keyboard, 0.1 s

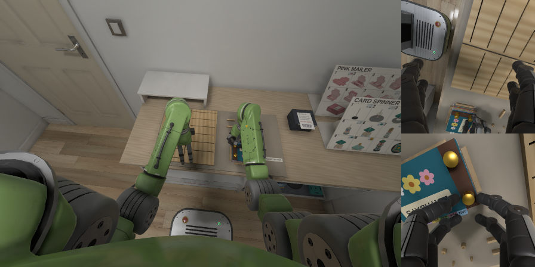R 195 755 398, 0 100 -1, -89 0 45, 23, tips 18 -19 147, 18 20 147, -18 18 146, -18 -18 146. L -72 652 324, 0 100 0, -16 0 99, 126, tips 18 74 147, 18 -75 147, -18 -74 147, -18 74 147. Base. Camera 819, 0 86 52, 100 0 0

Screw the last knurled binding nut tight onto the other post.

R> a3 q12
